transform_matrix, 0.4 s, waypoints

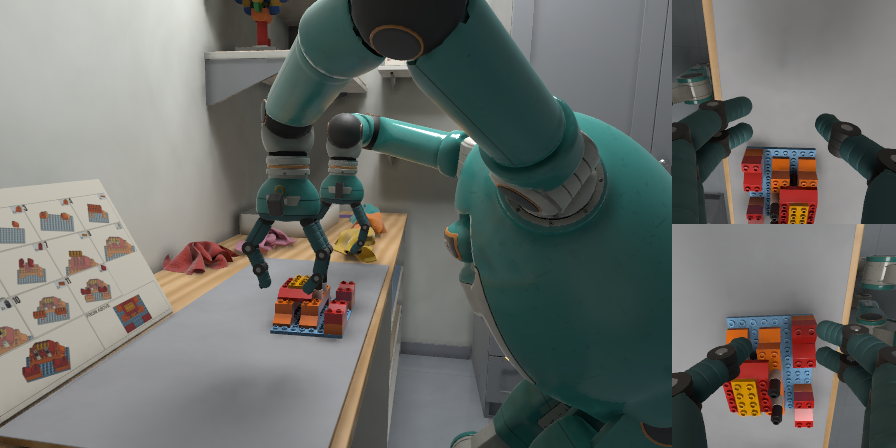R 394 -102 132, 3 1 -100, -100 1 -3, 50, tips 0 -34 146, 12 33 147, -12 33 146. L 423 226 146, 0 1 -100, 100 -2 0, 49, tips 0 34 145, 12 -33 147, -12 -33 146. Base. Camera 259 883 338, 14 -98 -16, -99 -14 1
right matrix: -0.009 -0.999 0.034 0.394 -1.000 0.009 0.009 -0.102 -0.009 -0.034 -0.999 0.132; gripper: 0.050; thumb: 0.000 -0.034 0.146; index: 0.012 0.033 0.147; middle: -0.012 0.033 0.146
left matrix: 0.024 1.000 0.004 0.423 1.000 -0.024 0.009 0.226 0.009 0.004 -1.000 0.146; gripper: 0.049; thumb: 0.000 0.034 0.145; index: 0.012 -0.033 0.147; middle: -0.012 -0.033 0.146
base: 0.000 0.000 0.000

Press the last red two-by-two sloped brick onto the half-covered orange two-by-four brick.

right matrix: -0.009 -1.000 0.003 0.420 -1.000 0.009 0.007 -0.190 -0.007 -0.003 -1.000 0.134; middle: -0.012 0.033 0.147
left matrix: 0.024 1.000 0.004 0.423 1.000 -0.024 0.010 0.226 0.010 0.004 -1.000 0.147; gripper: 0.050; middle: -0.012 -0.032 0.146
